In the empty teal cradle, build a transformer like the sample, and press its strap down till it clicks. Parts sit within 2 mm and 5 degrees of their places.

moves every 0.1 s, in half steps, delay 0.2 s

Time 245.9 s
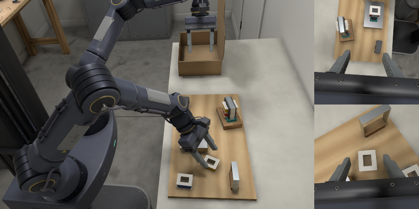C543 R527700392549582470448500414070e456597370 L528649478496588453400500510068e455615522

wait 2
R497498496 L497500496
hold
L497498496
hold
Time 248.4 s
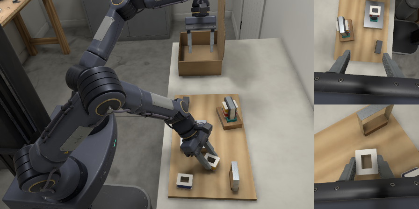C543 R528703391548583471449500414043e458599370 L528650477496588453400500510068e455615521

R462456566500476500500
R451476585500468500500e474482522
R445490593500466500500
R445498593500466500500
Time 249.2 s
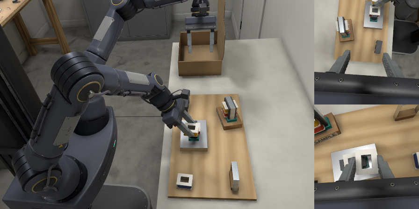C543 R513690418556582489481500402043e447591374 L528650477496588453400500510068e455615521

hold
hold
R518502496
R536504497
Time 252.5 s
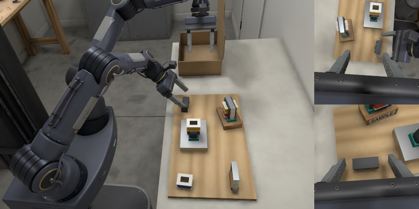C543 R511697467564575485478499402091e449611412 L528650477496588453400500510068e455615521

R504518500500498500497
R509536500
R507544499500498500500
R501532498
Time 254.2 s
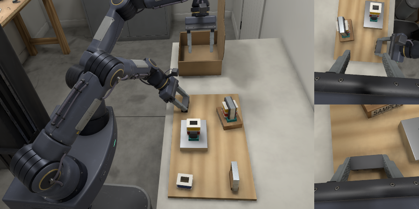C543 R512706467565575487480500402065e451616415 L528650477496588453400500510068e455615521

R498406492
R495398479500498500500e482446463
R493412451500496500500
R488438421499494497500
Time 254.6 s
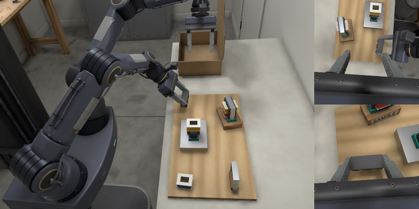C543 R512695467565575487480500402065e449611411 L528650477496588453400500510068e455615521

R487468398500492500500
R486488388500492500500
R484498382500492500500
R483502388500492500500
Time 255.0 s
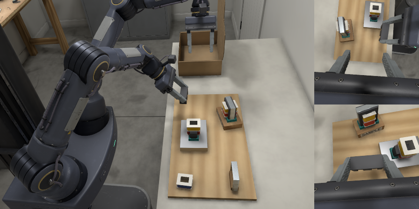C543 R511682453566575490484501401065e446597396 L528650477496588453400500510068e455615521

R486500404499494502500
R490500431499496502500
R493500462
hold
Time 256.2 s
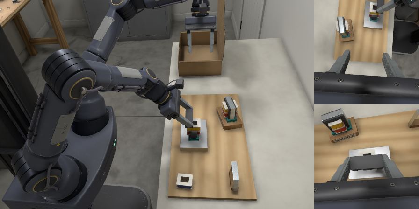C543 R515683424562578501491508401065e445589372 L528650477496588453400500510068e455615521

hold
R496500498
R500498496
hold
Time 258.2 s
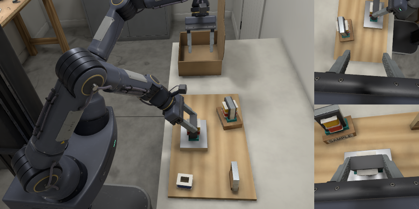C543 R517691425566575495491501400065e448592380 L528650477496588453400500510068e455615521

R496498498
hold
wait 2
R498472499
R500448496
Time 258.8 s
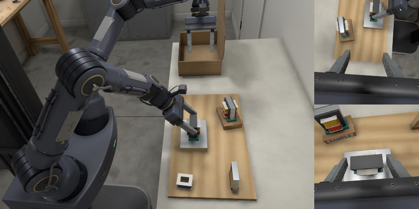C543 R517691425565575495491501400083e448592380 L528650477496588453400500510068e455615521

R507442479
R517458459500502500512
R532478433
R543498412
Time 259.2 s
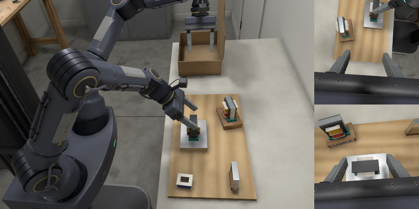C543 R518682422566575495491501400083e445589375 L528650477496588453400500510068e455615521

R549512401
R551518398500502500500
R550518400
R548518399
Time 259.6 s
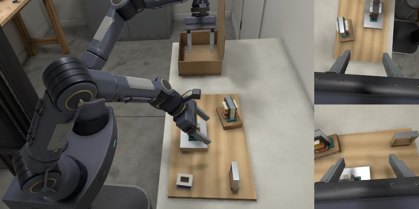C543 R528682405565576494490501400095e446589365 L528650477496588453400500510068e455615521

R548520399499502497500
R547518405
R538516421
R527510442
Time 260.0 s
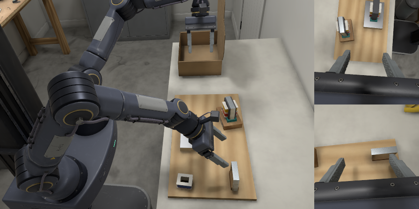C543 R539687384566575493489500401095e449591356 L528650477496588453400500510068e455615521

R513504468
R504500489
hold
hold
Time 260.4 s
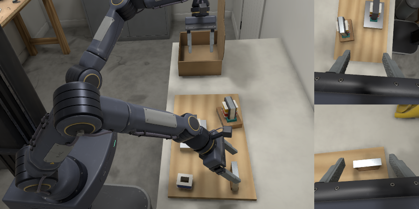C543 R544689374566575493489501401095e451594351 L528650477496588453400500510068e455615521

R501520498500498500496
R505542498499496502500e525518516
R505550498
R502538501
R496522498
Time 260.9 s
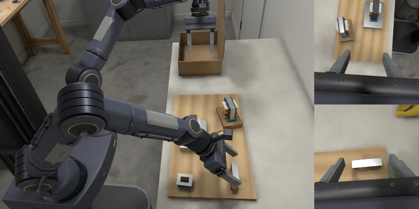C543 R545693374565575493490500400095e454596352 L528650477496588453400500510068e455615521

hold
hold
R498498499501500498464
hold
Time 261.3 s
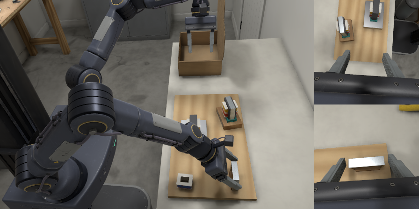C543 R545698374565575494491500400091e457598355 L528650477496588453400500510068e455615521

hold
hold
hold
hold
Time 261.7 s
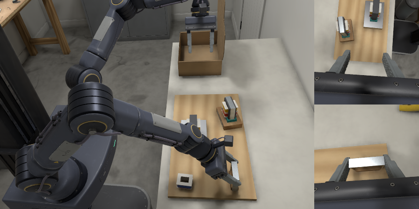C543 R545698374566575494491500400068e457598355 L528650477496588453400500510068e455615521

R498470499
R496440500
R492412507
R484406516
R467418539
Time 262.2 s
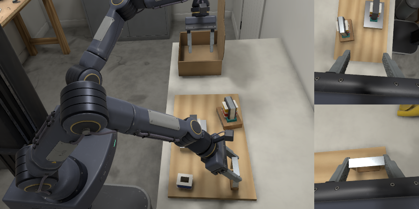C543 R545691375566575494490500400068e454596353 L528650477496588453400500510068e455615521

R450438564
R437462582
R433478589
R430484592
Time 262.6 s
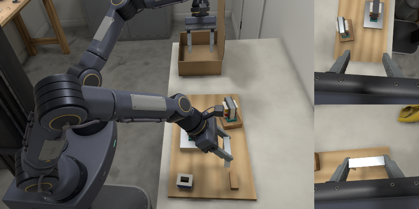C543 R538675385566575494491500400068e444589352 L528650477496588453400500510068e455615521

R430486592
R430486592
R430488592
R431490590
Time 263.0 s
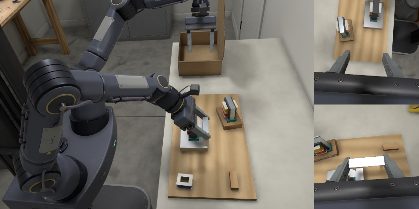C543 R524672403566575494491500400068e439585359 L528650478496588453400500510068e455615521

R435494583
R450502564
R464508544
R480508523
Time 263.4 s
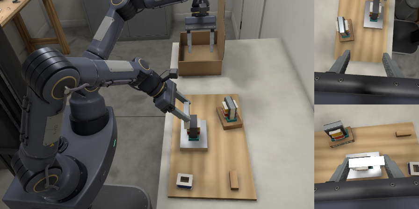C543 R510670421566575494490500400068e437584368 L528650478496588453400500510068e455615521

hold
hold
hold
R522502496
R546504495497500501500
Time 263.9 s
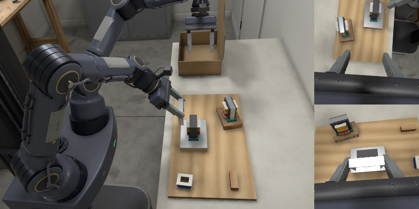C543 R507672426566575494490500400068e437584372 L528650477496588453400500510068e455615521

R553508495495500502500
R541508495496498500500
R522508496
R506510497
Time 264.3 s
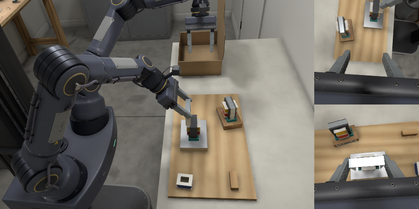C543 R514673425565576492490498400068e441587374 L528650477496588453400500510068e455615521

R497508496
R496504495
R496504495503500499500
R497512496504500500500
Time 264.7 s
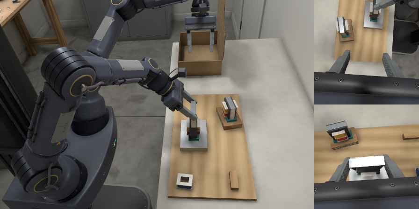C543 R518675425566575492491497400068e443588375 L528650477496588453400500510068e455615521

R499530497505502503500
R501546498504500509500
R501554498503500515500
R504550497504500518500
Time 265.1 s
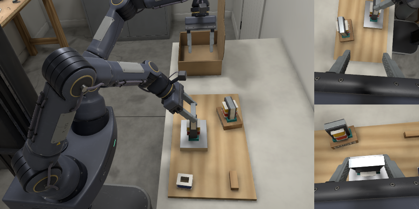C543 R517678425565576494491500400068e444589375 L528650477496588453400500510068e455615521

R502538496502500513500
R499520497
hold
R497500501500500500500
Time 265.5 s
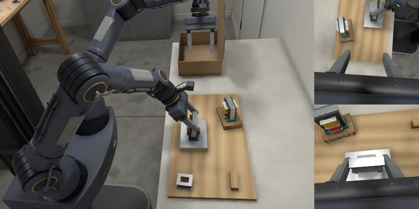C543 R519689424556582495491500400068e450593375 L528650477496588453400500510068e455615521

R501500498
R504500497
R502500496501500498500
R496500498499500493500
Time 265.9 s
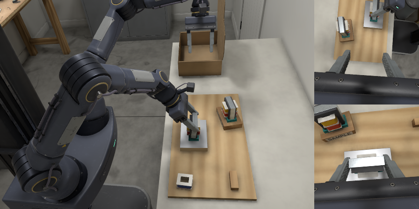C543 R519690425556583495491500400068e451594375 L528650477496588453400500510068e455615521

R492500498500500484500
R488500500499500481500
R489500499499500486500
R494498499
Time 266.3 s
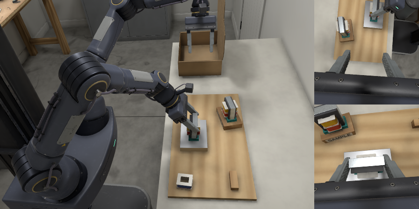C543 R518690425560580495491501400068e450593377 L528650477496588453400500510068e455615521

hold
hold
R496504498
R496510498499500497500
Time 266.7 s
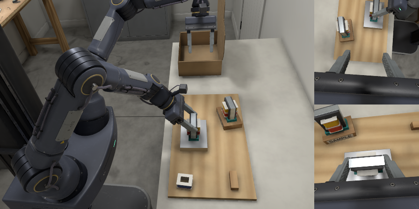C543 R517690425565576494491501400068e448592380 L528650477496588453400500510068e455615521

R496514498
R496516498
R498522499
R498526499
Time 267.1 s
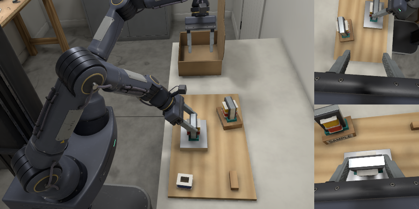C543 R517691425567574494491500400068e448592381 L528649477496588453400500510068e455615521

hold
hold
R496516498
R496508498
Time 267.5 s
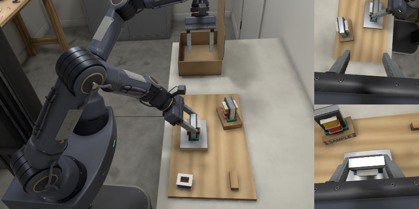C543 R517691425567574494491500400068e448593382 L528650477496588453400500510068e456615521

R496502498
R496496498
R496494498
hold
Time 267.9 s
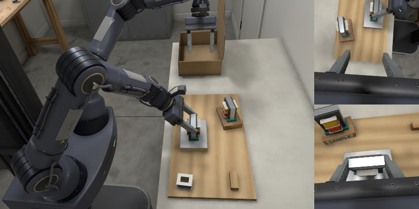C543 R517691425567574494491500400068e448593381 L528650478496588453400500510068e456615521

hold
R498496499
R498500499500500500521
hold
hold
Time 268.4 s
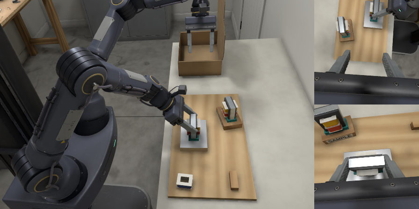C543 R517691425566575494491500400068e448592381 L528650478496588453400500510068e455615521

hold
hold
hold
R496496498
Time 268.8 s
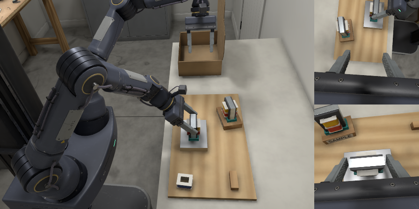C543 R517691425566575494491500400088e448593381 L528650477496588453400500510068e455615521

R496476498
R492452498
R478432499
R455424503
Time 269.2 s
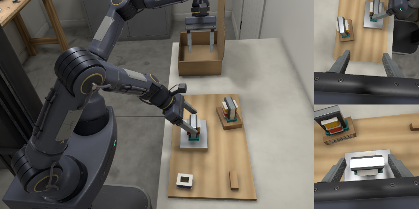C543 R517689425566575494491500400089e447592380 L528650478496588453400500510068e455615521

R436424504
R429436505
R438450505
R452466504
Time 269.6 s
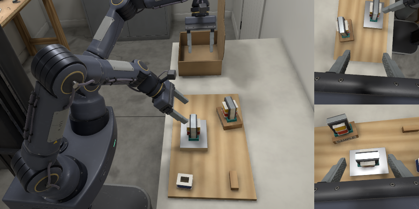C543 R508674425566575494491500400089e439585374 L528650477496588453400500510068e455615521

R472482501
hold
hold
hold
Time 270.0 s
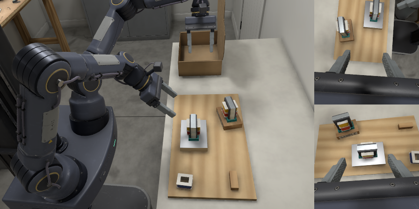C543 R500668426566575494491500400089e432582370 L528650477496588453400500510068e456615521

hold
hold
R498498499
hold
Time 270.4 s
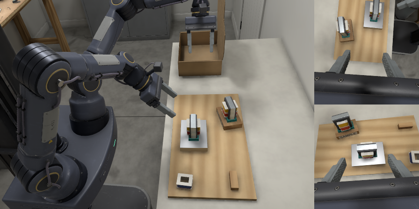C543 R500668426566575494491500400089e432582370 L528650477496588453400500510068e456615521

hold
hold
hold
hold
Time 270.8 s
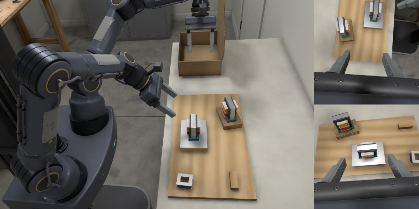C543 R500668426566575494491500400089e432582370 L528650477496588453400500510068e455615521

done
